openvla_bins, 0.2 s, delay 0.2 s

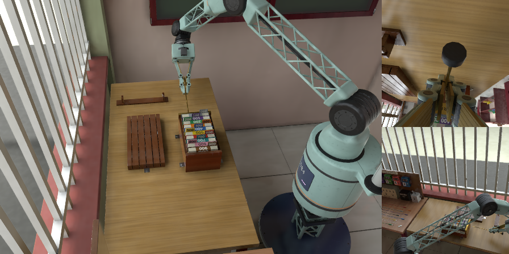R -28 -192 1763, 6 98 -19, 99 -5 9, 3. Base. Camera 1156, 2 -72 -69

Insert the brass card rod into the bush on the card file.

129 130 128 128 128 128 0 128 128 128
